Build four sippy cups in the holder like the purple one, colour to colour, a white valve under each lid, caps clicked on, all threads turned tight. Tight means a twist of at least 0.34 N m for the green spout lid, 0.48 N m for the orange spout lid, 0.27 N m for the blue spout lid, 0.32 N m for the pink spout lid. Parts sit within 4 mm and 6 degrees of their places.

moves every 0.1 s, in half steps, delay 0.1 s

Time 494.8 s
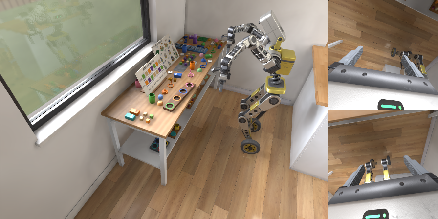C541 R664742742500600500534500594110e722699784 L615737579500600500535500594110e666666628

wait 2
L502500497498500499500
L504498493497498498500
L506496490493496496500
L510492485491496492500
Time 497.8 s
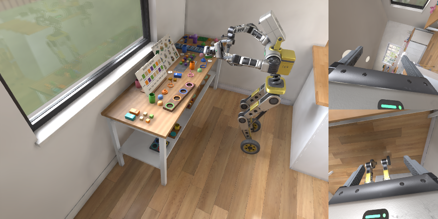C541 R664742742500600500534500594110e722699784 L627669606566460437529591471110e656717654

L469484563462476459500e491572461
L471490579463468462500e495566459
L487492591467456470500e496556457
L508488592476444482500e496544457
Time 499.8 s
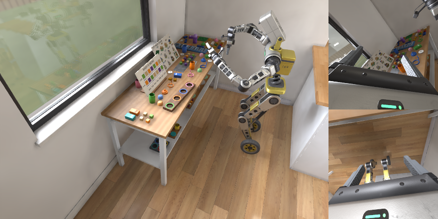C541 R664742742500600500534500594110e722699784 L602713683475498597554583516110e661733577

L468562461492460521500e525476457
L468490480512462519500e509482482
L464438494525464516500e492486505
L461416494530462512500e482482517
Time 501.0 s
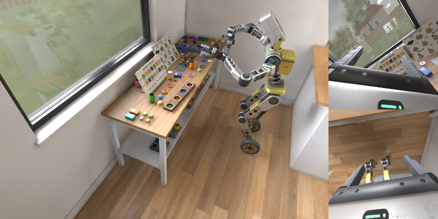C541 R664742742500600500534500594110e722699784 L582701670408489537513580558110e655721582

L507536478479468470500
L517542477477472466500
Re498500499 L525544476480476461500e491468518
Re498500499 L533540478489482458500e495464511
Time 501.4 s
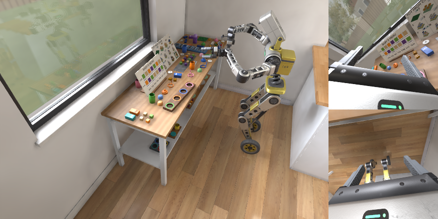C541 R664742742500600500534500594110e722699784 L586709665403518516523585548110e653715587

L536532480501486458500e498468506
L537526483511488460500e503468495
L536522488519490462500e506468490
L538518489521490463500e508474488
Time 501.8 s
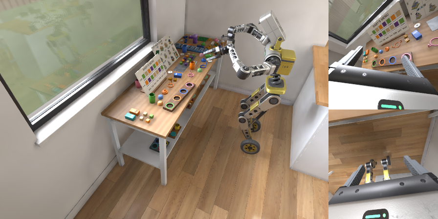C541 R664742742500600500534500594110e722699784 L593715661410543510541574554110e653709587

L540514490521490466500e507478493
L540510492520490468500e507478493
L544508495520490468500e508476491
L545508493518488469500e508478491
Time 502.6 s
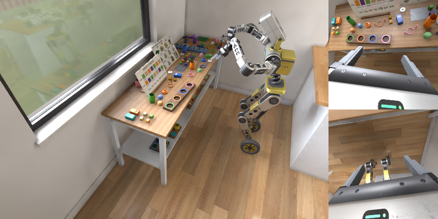C541 R664742742500600500534500594110e722699784 L612719658437576514555532577110e656700583

L543500496511492476500e508486491
L541498495508492479500e508488491
L538498496506492480500e506490494
L535496496505494482500e506490494
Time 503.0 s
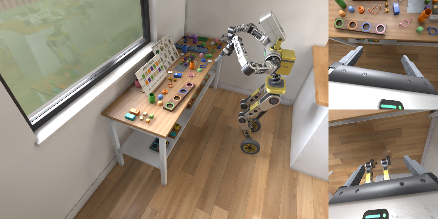C541 R664742742500600500534500594110e722699784 L621719657450585516555516582110e658697581

L533496497505494484500e506490494
L529498495505494484500e507492493
L527498496504496486500e506492494
L523496498503496488500
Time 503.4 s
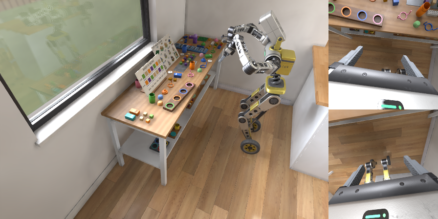C541 R664742742500600500534500594110e722699784 L628718656460590518552506585110e660694580

L520496498502496489500
L517498496503498492500
L514498497502498494500
L508498498
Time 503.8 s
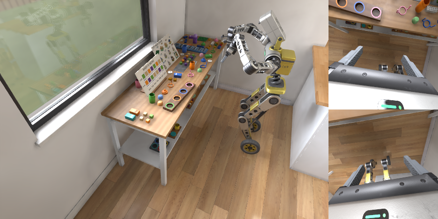C541 R664742742500600500534500594110e722699784 L633717655467592519550501586110e660694579

L504498500501500498500
hold
hold
hold
B501500503
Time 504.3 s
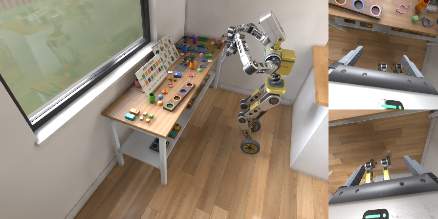C541 R664742742500600500534500594110e722699784 L634717655467593519550500586110e661694579

B502500510
B503500519
B504500527
L501500498 B506500535
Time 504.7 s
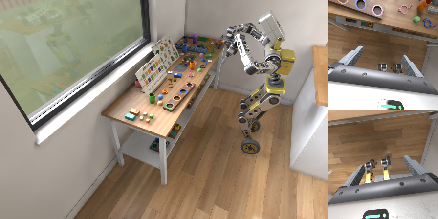C541 R661742739500600500532500595110e718699783 L633717652467593518548500588110e662694576

R498500499 B508500544
B509501551
B510501557
R499500497 B511501563
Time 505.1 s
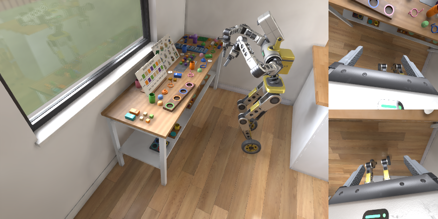C541 R649742728500600500519500598110e699699778 L633717638465593514536500593110e672694566

L501500498 B512500569
B513500573
B513501576
B514502578
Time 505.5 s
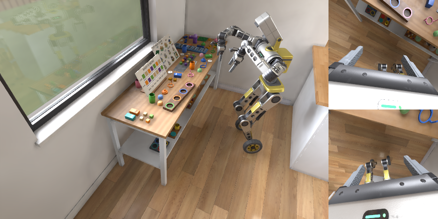C541 R631742703500600500495500600110e664699762 L637717611462593505513500599110e695694550

B514501579
B514501580
L500500500 B514501580
B514501578
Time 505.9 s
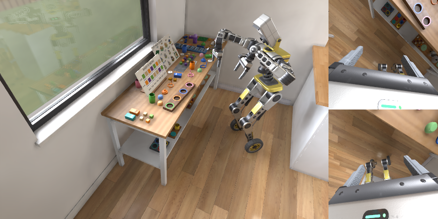C541 R621742677500600500474500597110e643699745 L646717589462593497491500600110e712694542

B513501575
B512501572
B511501567
B511500562
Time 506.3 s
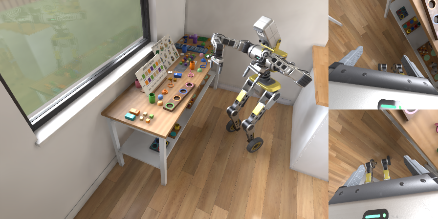C541 R616742648500600500452500588110e622699718 L661717568464593488468500595110e736694538

L499500502 B510500556
B509500550
B507501542
L500500500 B506501534
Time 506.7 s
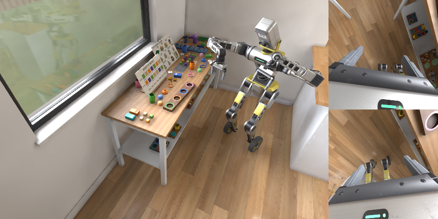C541 R617742625500600500437500578110e610699696 L675717555467593482452500588110e754694538

R501500503 B505500526
L497500501 B503500518
R498500503 L496500502 B501500509
B502500502
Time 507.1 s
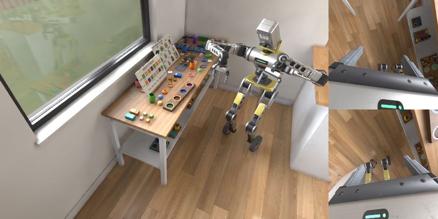C541 R619742614500600500431500572110e606699684 L683717549468593479444500583110e763694539

B505500500
B510500502
B516500504
B522500505
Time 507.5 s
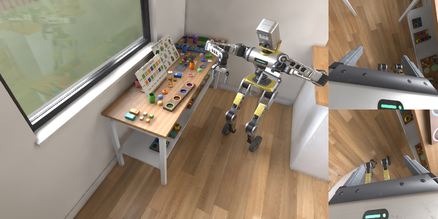C541 R617742612500600500430500572110e603699681 L681717547469593479444500583110e761694537

B526500506
B531500506
B536500507
B540500509
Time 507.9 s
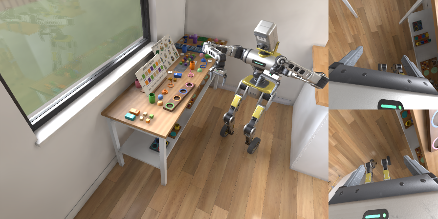C541 R609742601500600500429500571110e593699669 L674717537469593478442500582110e754694528

B544501510
B548501510
B552500511
B556500512
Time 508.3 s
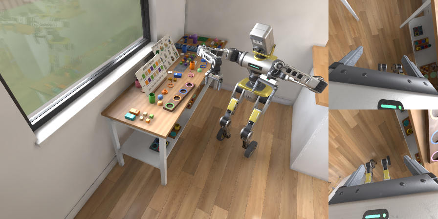C541 R598742586500600500427500569110e582699655 L665717524469593477440500580110e746694518

B559501512
B562501513
B564501514
B567501514
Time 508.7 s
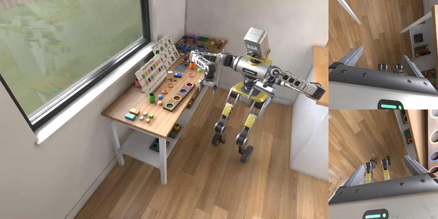C541 R580742559500600500424500565110e559699624 L650717500471593476437500577110e730694495

B569501515
B570501515
B571501515
B572501515
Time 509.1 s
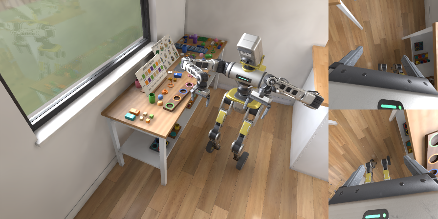C541 R563742531500600500421500562110e538699594 L636717475472593475433500575110e715694474

B573501516
B573501516
B573501515
B572501515
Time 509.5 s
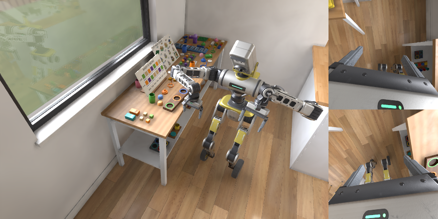C541 R549742504500600500419500558110e524699570 L624717451473593474430500572110e705694456

B571501515
B570501515
B568501515
B565501514
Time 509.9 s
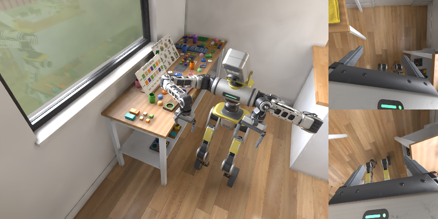C541 R532742469500600500416500554110e502699530 L610717420474593472427500568110e689694427

B563501513
B561500513
B558500512
B554501511
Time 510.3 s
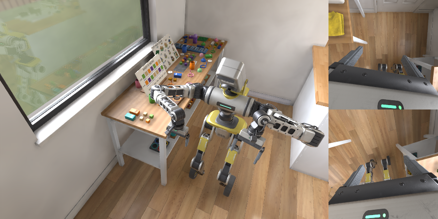C541 R522742445500600500414500551110e491699509 L601717399475593471424500565110e681694411

B550501511
B546500510
B542500509
B538500508
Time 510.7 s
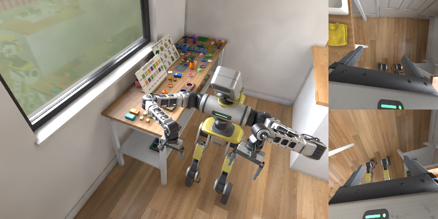C541 R513742422500600500412500548110e480699485 L594717379476593471422500563110e674694394

B533501507
B528501506
B524500505
B519500504
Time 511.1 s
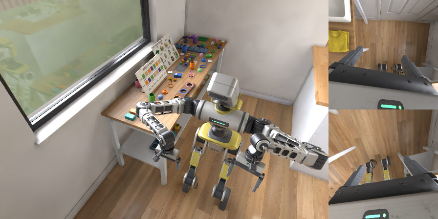C541 R508742405500600500411500546110e472699466 L589717364477593470420500561110e668694380

B513500503
B508500502
hold
B502500497
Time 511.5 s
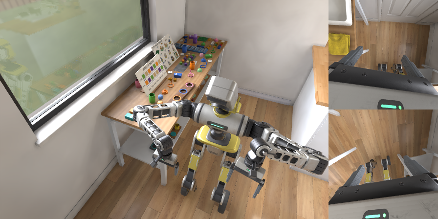C541 R506742400500600500411500545110e471699462 L588717359477593470420500560110e667694377

B505500490
B510500483
B514499477
B518499471
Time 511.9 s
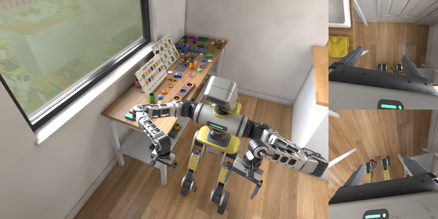C541 R502742401500600500413500548110e468699464 L582717357476593471422500563110e660694370

B521499464
L498500499 B525499458
R497500501 B528499453
B531499448
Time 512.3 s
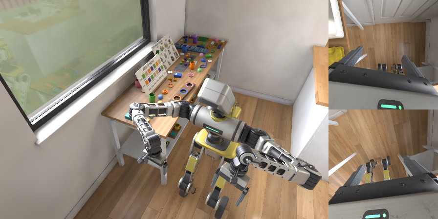C541 R490742403500600500418500557110e464699469 L566717352473593473429500570110e647694358

B534499442
L497500501 B536498437
B539497433
B541497430
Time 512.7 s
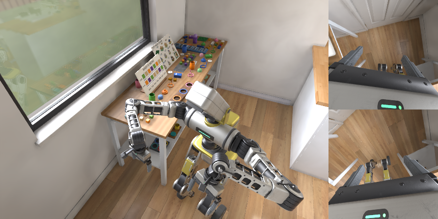C541 R471742409500600500429500570110e456699479 L536717345469593478442500582110e617694338

B543497427
B545497424
B546497421
R499502502 B547496419
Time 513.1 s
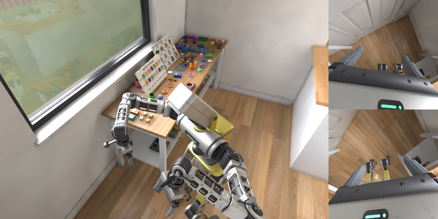C541 R448742422500600500447500585110e449699494 L497717345465593486462500593110e574694320

R501500503 B548496418
B548496417
R500500500 B548496417
B548497418
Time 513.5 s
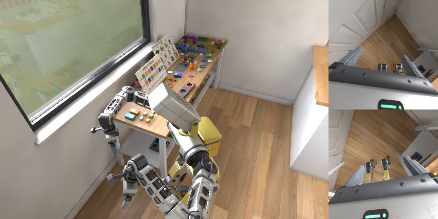C541 R427742443500600500470500595110e446699512 L455717356463593495487500599110e523694312

B547497419
B546496420
B545496422
B544497425
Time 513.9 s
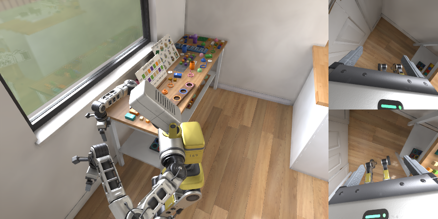C541 R411742468500600500494500600110e448699530 L417717377463593505512500599110e472694317

B542498429
B540498432
B537498436
B535498440
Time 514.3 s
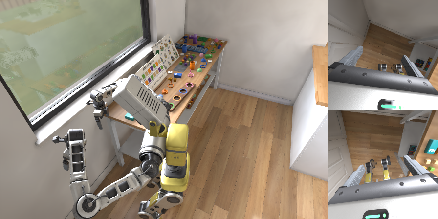C541 R403742493500600500517500599110e452699545 L388717403465593513534500594110e429694332

B532498445
L501500498 B529498450
B526499456
B522500462
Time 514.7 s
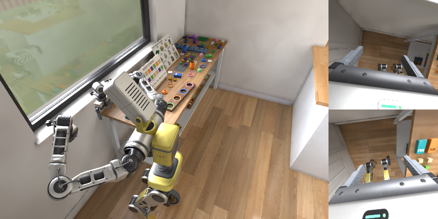C541 R401742513500600500534500594110e458699556 L371717427467593519549500587110e398694350

R499500497 B519500468
B515499474
B511499480
L501500498 B507500487
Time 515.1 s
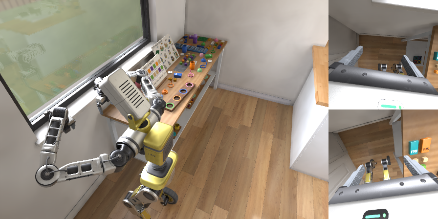C541 R401742525500600500543500590110e463699562 L362717442469593522558500581110e382694363

R499498497 B504500494
B507500499
B519500501
B535500500
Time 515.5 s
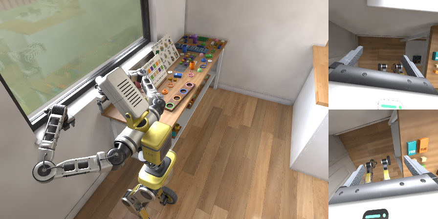C541 R401742528500600500545500589110e463699563 L360717446470593523560500580110e377694367

B547500500
B551500500
B547500500
B537500500
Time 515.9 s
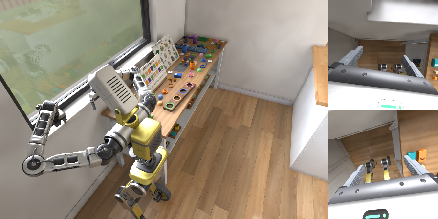C541 R384742536500600500545500589110e446699571 L343717454470593523560500580110e361694375

B521500500
hold
L505496496
hold
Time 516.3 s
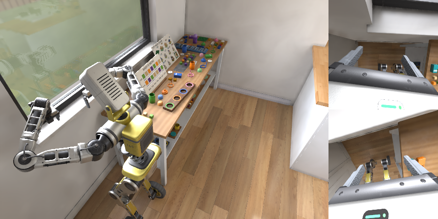C541 R375742541500600500545500589110e437699576 L334717459470593523560500580110e352694380

hold
hold
hold
R515506521502490494466
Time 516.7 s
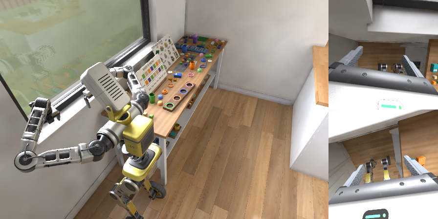C541 R375742541500600500545500589110e437699576 L334717459470593523560500580110e352694380

R528514546504480486500
R540522571508472479500
R550528586510464473500e526508512
R555530592509460470500e530494509
